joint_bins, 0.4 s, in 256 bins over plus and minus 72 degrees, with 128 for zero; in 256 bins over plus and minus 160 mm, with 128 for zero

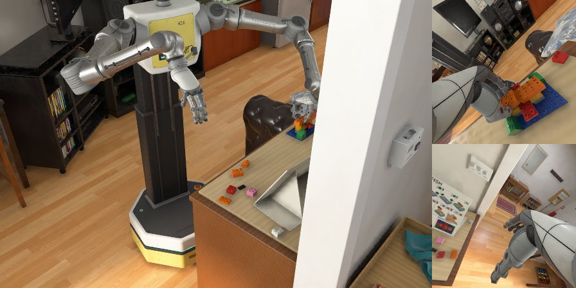R joints 71 59 -40 99 -117 91 -133, 660 -199 456, 0 0 -100, 100 0 0, 104, tips 9 -10 133, 25 112 135, 7 113 135, -11 113 131. L joints 48 71 -72 87 109 -93 -149, 468 488 97, 0 -9 -100, 98 20 -2, 25, tips 15 -28 134, 26 -70 135, 6 -69 135, -12 -47 60. Torso joints 900. Base. Camera 1774 -792 1187, -70 43 -57, 53 85 -2

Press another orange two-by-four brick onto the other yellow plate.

128 128 128 128 128 128 128 255 128 128 128 128 128 128 128 128 128 128 128 128 127 127 128 126 127 129 127 26 128 128 128 128 128 128 129 128 127 128 128 128 128 128 128 128
